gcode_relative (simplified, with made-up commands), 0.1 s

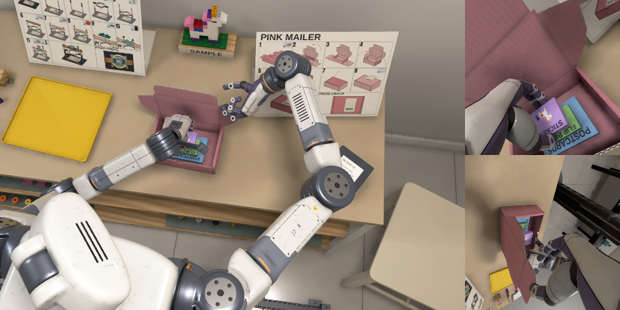R 604 -111 261, 15 92 -37, -76 -14 -64, 40, tips 15 19 124, 23 74 125, 6 74 125, -10 40 66, -22 39 59. L 529 7 86, 1 1 -100, -100 -3 -1, 49, tips 14 -11 124, 24 -76 125, 6 -76 125, -10 -43 56, -22 -42 51. Base. Camera 48 -254 1330, 34 8 -94, 23 -97 0

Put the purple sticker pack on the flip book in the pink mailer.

T1 G91 G1 X0.0 Y0.0 Z0.0 A0.0 B0.0 C0.0 S40.3
T2 G91 G1 X-0.1 Y-1.0 Z-8.8 A0.0 B0.0 C0.0 S34.7
